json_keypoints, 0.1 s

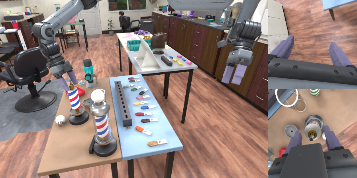R 326 -617 229, 4 34 -94, 99 -11 0, 62. L 326 137 323, 42 -20 -88, -90 -5 -42, 94. Camera 1006 -120 641, -85 -19 -50, -21 98 -2
{"right": {"points": [321.5, -657.5, 341.9, 285.5, -612.3, 229.0, 367.0, -621.4, 229.2]}, "left": {"points": [275.0, 161.0, 428.5, 274.4, 134.4, 298.4, 377.5, 139.8, 346.7]}}

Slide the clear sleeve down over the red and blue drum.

{"right": {"points": [321.5, -657.4, 342.0, 271.3, -610.6, 229.1, 381.0, -622.8, 229.3]}, "left": {"points": [275.4, 160.9, 428.4, 274.7, 134.3, 298.2, 377.9, 139.8, 346.5]}}
